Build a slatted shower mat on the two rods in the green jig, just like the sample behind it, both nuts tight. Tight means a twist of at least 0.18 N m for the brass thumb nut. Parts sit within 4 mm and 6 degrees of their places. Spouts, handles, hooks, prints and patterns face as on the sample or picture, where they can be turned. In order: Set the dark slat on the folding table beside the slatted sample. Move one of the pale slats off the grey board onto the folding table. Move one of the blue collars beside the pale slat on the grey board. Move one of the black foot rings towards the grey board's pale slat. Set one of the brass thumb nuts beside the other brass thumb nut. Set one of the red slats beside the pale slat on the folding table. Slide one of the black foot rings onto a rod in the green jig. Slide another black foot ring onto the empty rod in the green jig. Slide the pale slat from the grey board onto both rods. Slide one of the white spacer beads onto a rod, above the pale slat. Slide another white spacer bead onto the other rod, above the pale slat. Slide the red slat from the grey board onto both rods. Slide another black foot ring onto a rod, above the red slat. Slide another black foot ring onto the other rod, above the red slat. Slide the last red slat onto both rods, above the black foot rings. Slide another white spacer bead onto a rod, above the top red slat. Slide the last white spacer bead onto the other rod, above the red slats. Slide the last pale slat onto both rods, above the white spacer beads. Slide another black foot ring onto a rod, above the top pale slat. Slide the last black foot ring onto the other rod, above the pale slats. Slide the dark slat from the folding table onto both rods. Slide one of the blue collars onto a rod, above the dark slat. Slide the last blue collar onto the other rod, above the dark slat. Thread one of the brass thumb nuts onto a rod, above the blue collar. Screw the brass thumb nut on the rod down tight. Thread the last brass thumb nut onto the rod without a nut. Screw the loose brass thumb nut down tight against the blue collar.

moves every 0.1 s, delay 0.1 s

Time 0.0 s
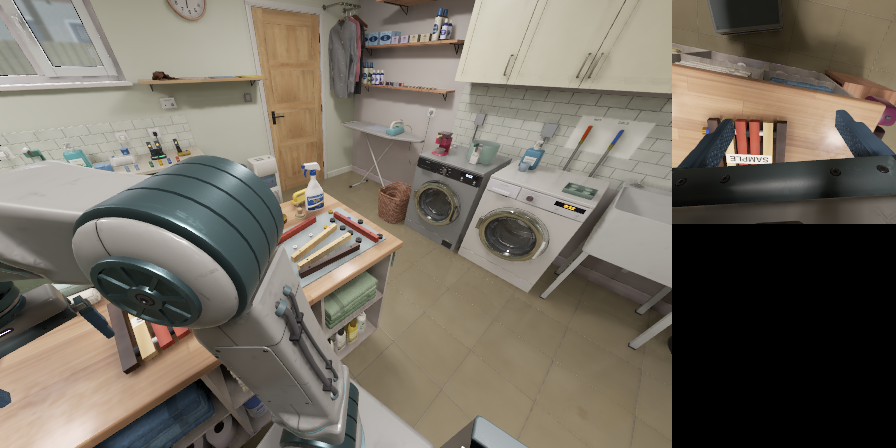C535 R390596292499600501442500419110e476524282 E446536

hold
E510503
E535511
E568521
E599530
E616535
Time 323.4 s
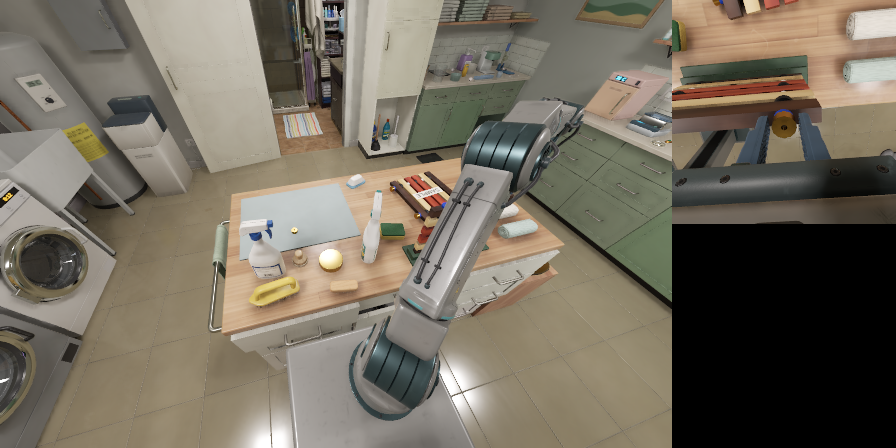C547 R633613388501600500593499535032e566546331 E486548

R500500500500444500500
R500499500500444500500
R500500500500445500500
R500500500500445500500
R500500500500444501500
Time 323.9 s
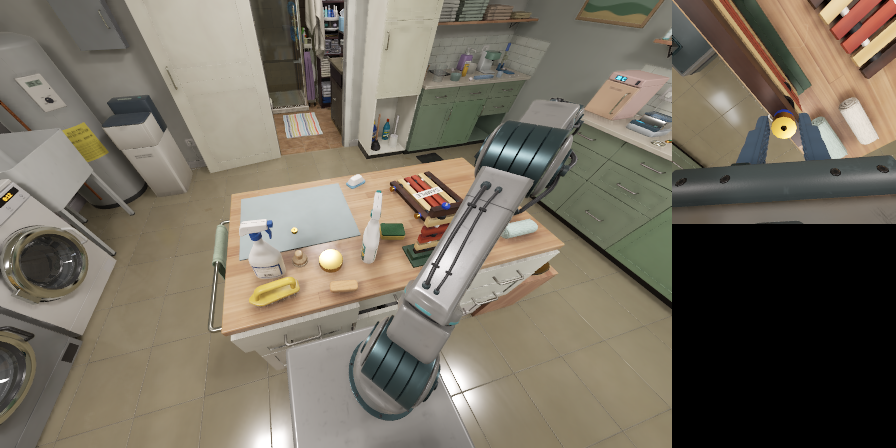C547 R633613388501600500518500598032e569545327 E486548

R500500500500444501500
R500500500500444500500
R500500500500444500500
R500500500500444500500
R500500500500444500500e510501491
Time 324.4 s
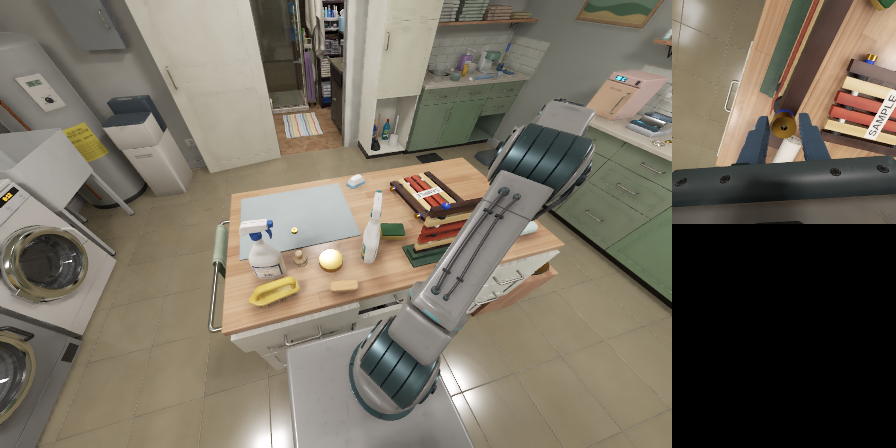C547 R633613388501600500425501566032e574545324 E486548

R500500500500444500500
R500500500500444500500
R499500501500444500500
R499500500500445500500
R500500499500445500500
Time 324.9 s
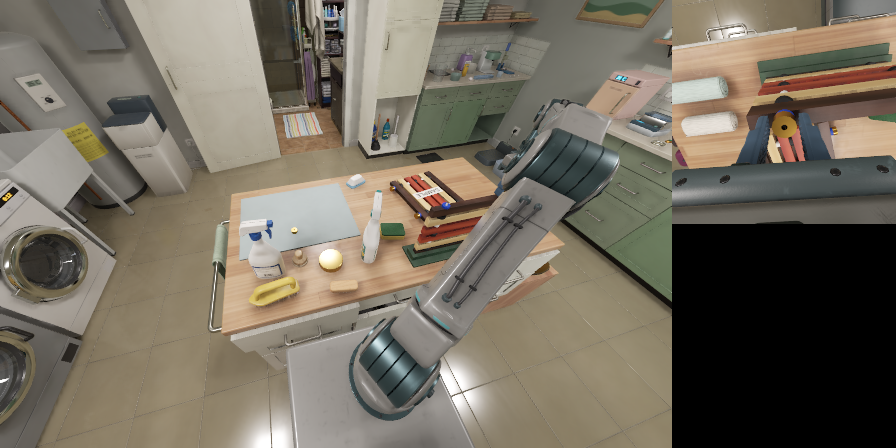C547 R633613388501600500405501469032e578546320 E486548

R500500500500444500500
R500500500500444500500
R500500500500444500500
R500500500500444500500
R499500500500444500500
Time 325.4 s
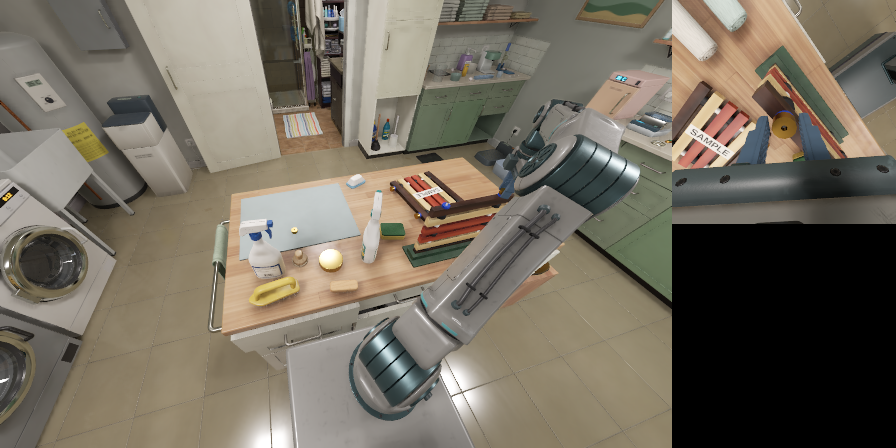C547 R633613388501600500477500403032e582547316 E486548

R499500500500444500500e511504491
R500499499500444500500
R501499499500448500500
R500500500500467500500
hold
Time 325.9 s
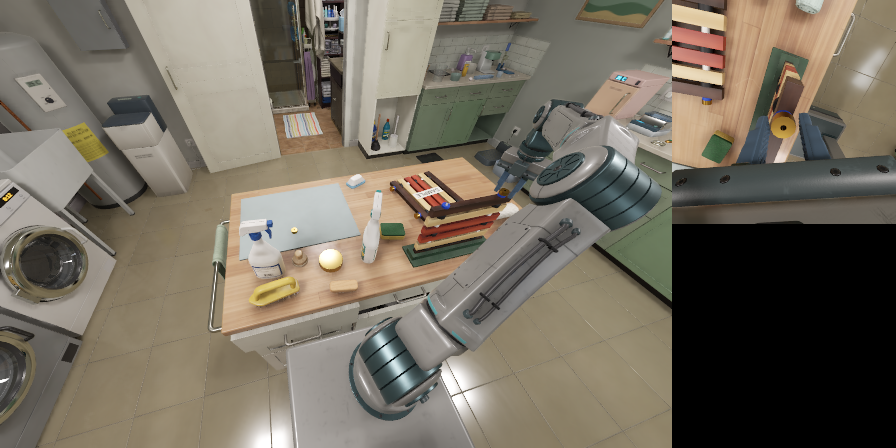C547 R633613388502600500567499426032e587549313 E486548

hold
hold
R500500500500500500483
hold
hold
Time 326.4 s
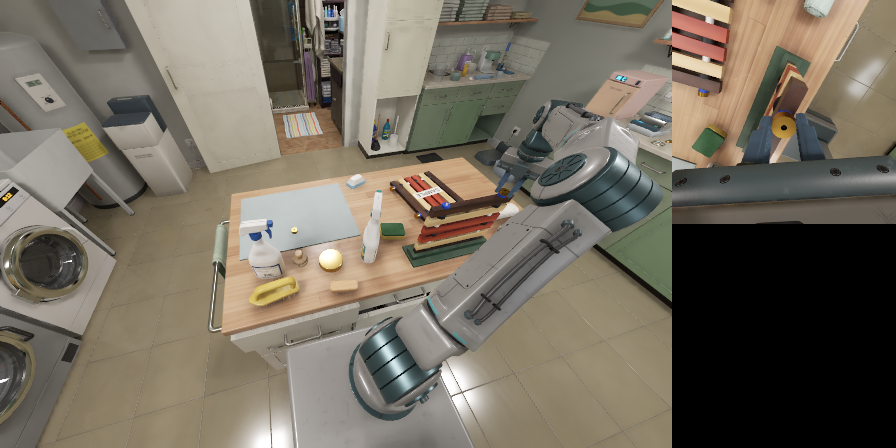C547 R633613388502600500571499429025e588549312 E486548

hold
R500500500500513500500
R500500500500534500500
R500500501500550500500
R500500501500555500500
R500500501500556500500
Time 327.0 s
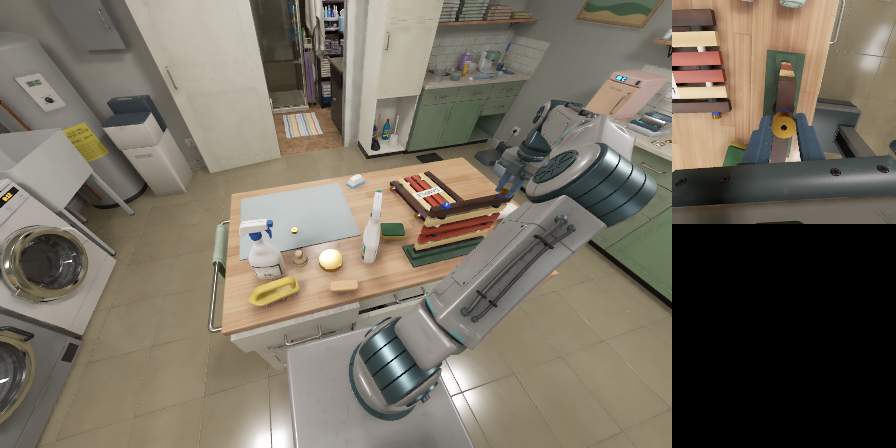C547 R633613388502600500535499406025e586548314 E486548

R500500500500556500500
R500500500500556500500
R500500500500556500500
R500500500500556500500
R500500500500556500500
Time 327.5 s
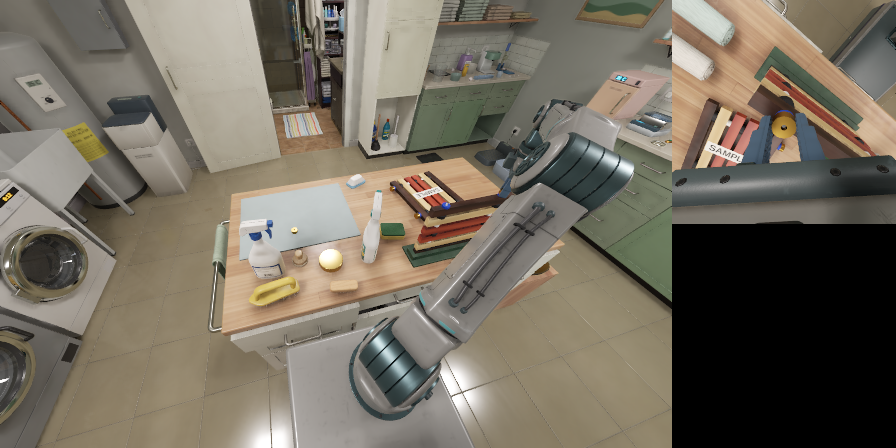C547 R633613388501600500438500422025e581546318 E486548

R500500500500556500500e495499505
R500500500500556500500
R500500500500556500500
R500500500500556500500
R500500500500556500500
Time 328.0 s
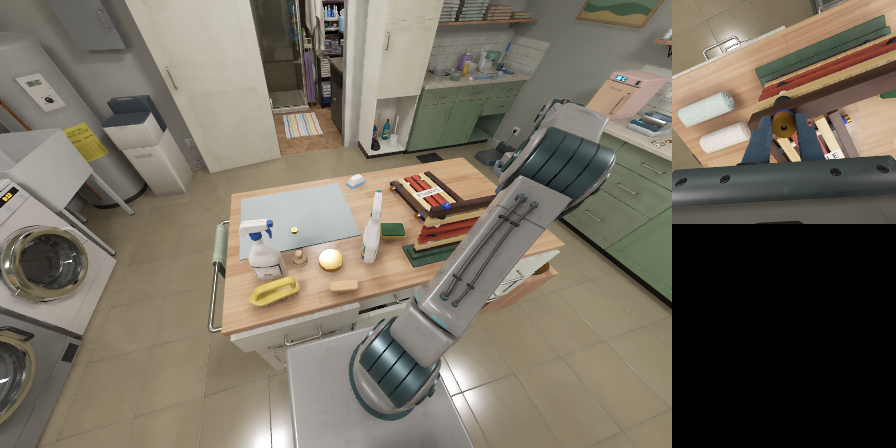C547 R633613388501600500401501513025e577546321 E486548

R500500500500556500500
R500500500500556500500
R500500500500556500500
R500500500500548500500
R500500500500534500500
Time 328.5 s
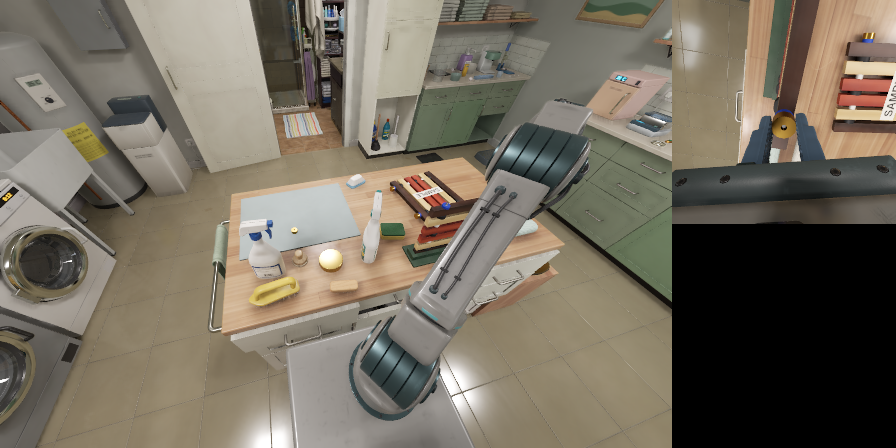C547 R633613388501600500459500591025e572545325 E486548

R500500500500490500500
R500500500500479500500
hold
R500500500
hold
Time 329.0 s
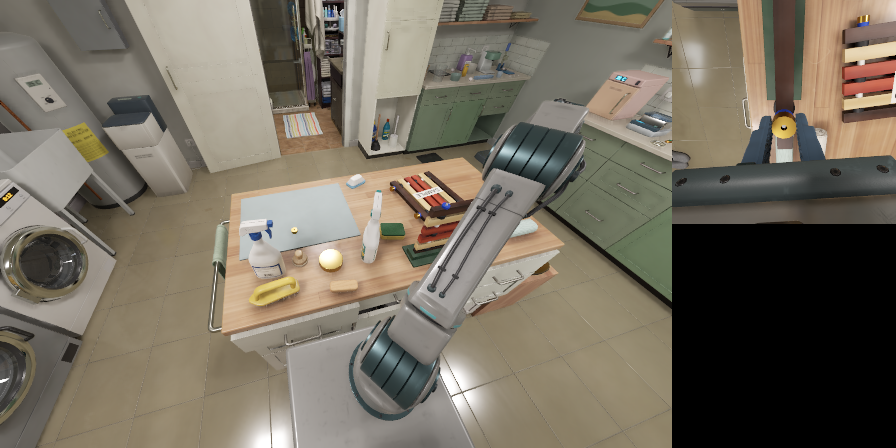C547 R633613388501600500467500594025e572545325 E486548

R500500500500503500500
R500500500500513500500
R500500500500521500500
R500500500500516500500
hold
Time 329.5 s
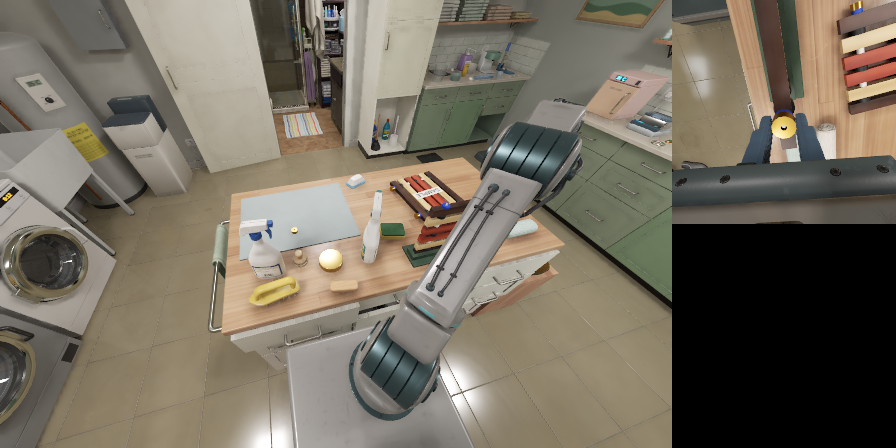C547 R633613388501600500483500599025e571545326 E486548

hold
R500500500500502500512
hold
hold
hold
